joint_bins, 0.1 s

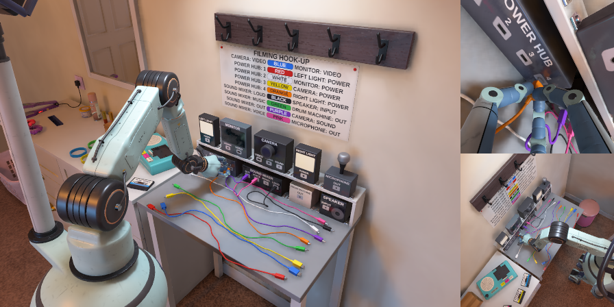R joints -21 57 104 31 -43 51, 636 166 51, 83 -4 -56, 22 -90 39, 4, tips 0 -15 146, 1 0 140, -10 9 147. Torso joints 318. Base. Camera -289 -666 863, 65 56 -51, 64 -77 -4

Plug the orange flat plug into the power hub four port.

128 129 127 128 128 128 0 128 128 128 128 128 128 128 128 128 128 128 128 128
